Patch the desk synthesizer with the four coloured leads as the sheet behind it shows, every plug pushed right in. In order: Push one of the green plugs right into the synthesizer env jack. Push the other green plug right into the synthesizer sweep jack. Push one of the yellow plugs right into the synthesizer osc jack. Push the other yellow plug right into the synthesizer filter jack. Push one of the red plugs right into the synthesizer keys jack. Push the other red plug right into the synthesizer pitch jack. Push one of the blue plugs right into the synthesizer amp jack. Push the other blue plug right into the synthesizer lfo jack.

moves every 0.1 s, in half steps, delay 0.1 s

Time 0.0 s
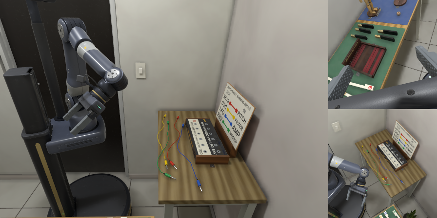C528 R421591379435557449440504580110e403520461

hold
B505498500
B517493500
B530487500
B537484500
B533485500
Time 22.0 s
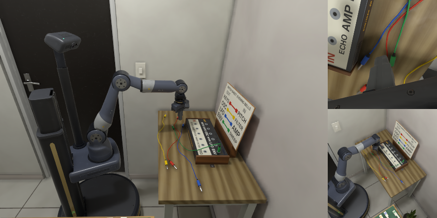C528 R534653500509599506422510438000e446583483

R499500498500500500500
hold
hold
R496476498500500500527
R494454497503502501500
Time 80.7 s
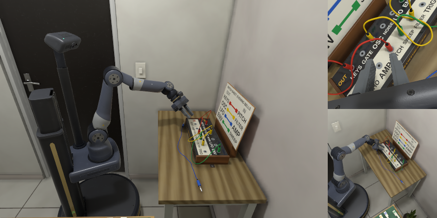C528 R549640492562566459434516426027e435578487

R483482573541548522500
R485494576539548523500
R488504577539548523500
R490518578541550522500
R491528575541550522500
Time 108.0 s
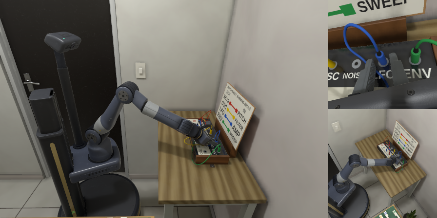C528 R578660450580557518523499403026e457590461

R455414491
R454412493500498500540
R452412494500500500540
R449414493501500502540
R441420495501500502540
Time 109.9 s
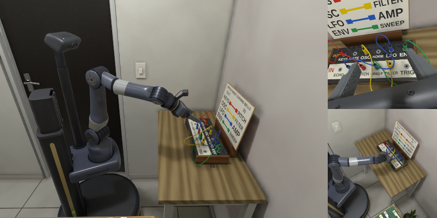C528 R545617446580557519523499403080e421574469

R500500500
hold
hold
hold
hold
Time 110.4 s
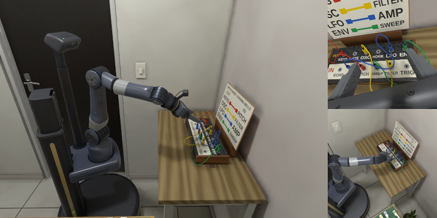C528 R545617446580557519523499403080e421575469

hold
hold
hold
hold
hold
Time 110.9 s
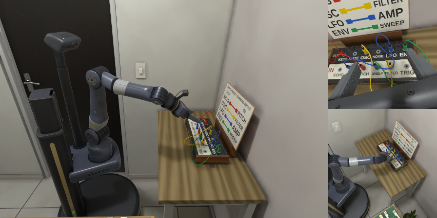C528 R545617446580557519523499403080e421575469

done
